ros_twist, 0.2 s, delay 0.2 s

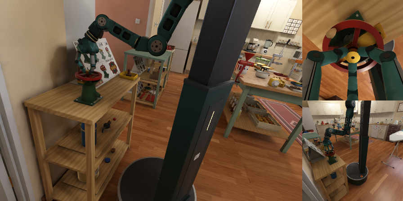R 384 296 167, -1 0 -100, -51 -86 0, 22, tips 0 -19 151, 17 10 152, -17 10 152. Base. Camera -400 632 438, 62 -65 -43, -67 -73 15

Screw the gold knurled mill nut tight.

twist: {linear: {x: 0.004, y: 0.000, z: -0.002}, angular: {x: -0.02, y: 0.00, z: 0.18}}
gripper: {position: 0.026}
thumb: {thumb_x: 0.000, thumb_y: -0.011, thumb_z: 0.003}
index: {index_x: 0.006, index_y: 0.008, index_z: 0.003}
middle: {middle_x: -0.008, middle_y: 0.007, middle_z: 0.002}
cmd_vel: {linear: {x: 0.000, y: 0.000}, angular: {z: 0.00}}
